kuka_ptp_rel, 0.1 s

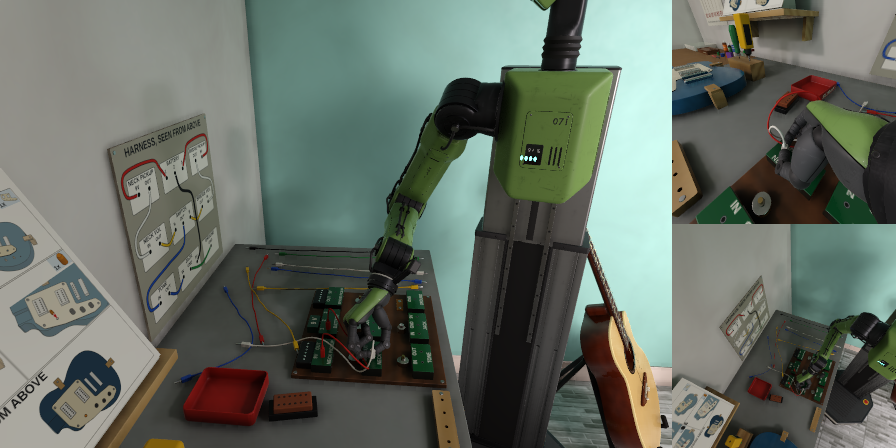R joints -31 26 125 -47 78, 378 -241 837, 39 41 -83, 73 -68 1, 0, tips 17 37 106, 18 56 109, 7 45 62, -10 43 56. Torso joints 743. Base. Camera 1025 8 1412, -82 -42 -38, -45 90 -2

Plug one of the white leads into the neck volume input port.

PTP_REL {A1 0.33, A2 -0.09, A3 -0.28, A4 -0.03, A5 -0.11}
